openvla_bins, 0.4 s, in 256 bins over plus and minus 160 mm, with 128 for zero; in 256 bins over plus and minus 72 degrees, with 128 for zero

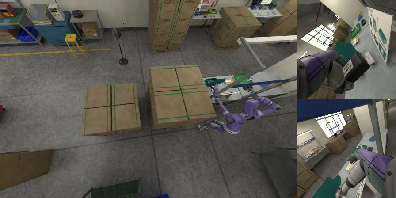R 1776 -171 1788, -44 -52 73, 88 -39 26, 96, tips 15 -12 123, 21 106 124, 4 106 125, -13 107 122. L 1376 -245 2098, -7 -4 100, -84 54 -4, 53, tips 15 -12 124, 21 -80 125, 4 -81 125, -13 -82 122. Base. Camera 2059, 6 -36 -93

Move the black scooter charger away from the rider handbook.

124 136 140 120 100 135 255 128 128 128 128 128 128 128 128 128 128 128 128 128 128 128 128 128 128 101 128 128 128 128 128 128 128 128 128 128 128 128 128 128 128
